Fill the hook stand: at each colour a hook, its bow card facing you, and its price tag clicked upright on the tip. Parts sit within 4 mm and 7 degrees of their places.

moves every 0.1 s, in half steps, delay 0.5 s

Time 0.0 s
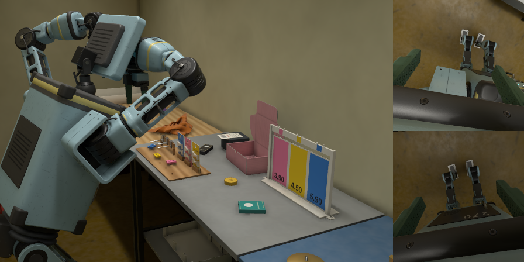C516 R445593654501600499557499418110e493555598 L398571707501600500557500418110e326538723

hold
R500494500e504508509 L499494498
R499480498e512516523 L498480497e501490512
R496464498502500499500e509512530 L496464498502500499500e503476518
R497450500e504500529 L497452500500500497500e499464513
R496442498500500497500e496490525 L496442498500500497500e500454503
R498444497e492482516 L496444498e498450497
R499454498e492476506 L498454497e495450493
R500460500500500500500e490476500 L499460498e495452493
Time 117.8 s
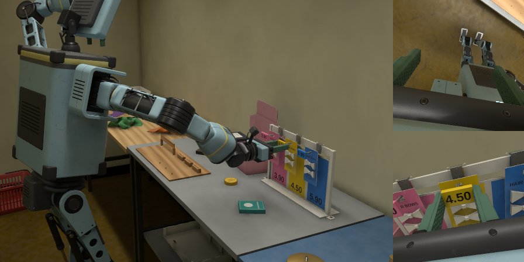C516 R581627642591498542542500409049e484582579 L384546767501600501566500425110e311512775

R454498477500500500540
R438486468500500500540
R432474467500500500540
R441472473500498500528
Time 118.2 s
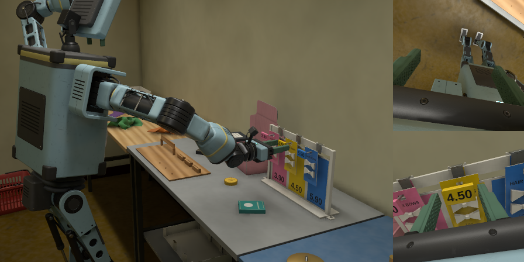C516 R580627642591498542542500409057e483582579 L384546767501600501566500424110e311512775

R459476480
R479486491500500500500
hold
hold
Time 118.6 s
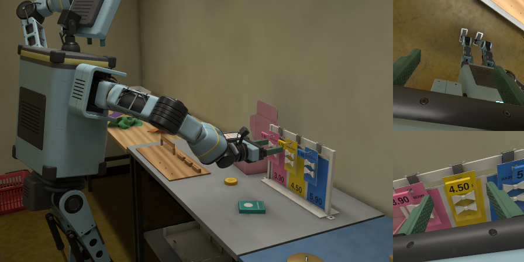C516 R568624636591499542542500409096e475578570 L384546767501600501566500424110e311512775

hold
hold
hold
hold
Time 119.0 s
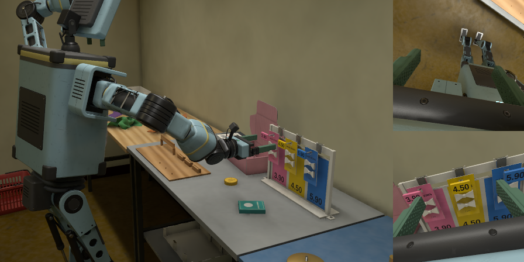C516 R562621633591499542542500409110e470576565 L384546767501600501566500424110e311512775

hold
hold
hold
hold
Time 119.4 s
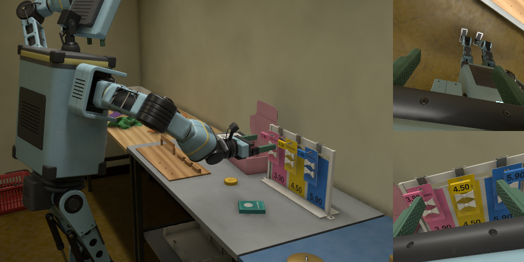C516 R562621633591499542542500409110e470576565 L384546767501600501566500424110e311512775

hold
hold
hold
hold
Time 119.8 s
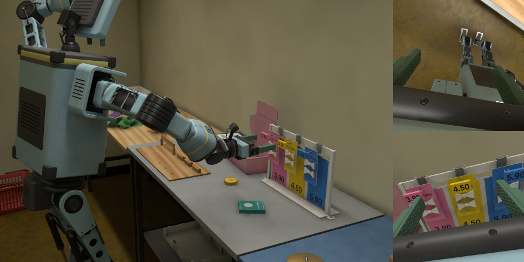C516 R562621633591499542542500409110e470576565 L384546767501600501566500424110e311512775

done
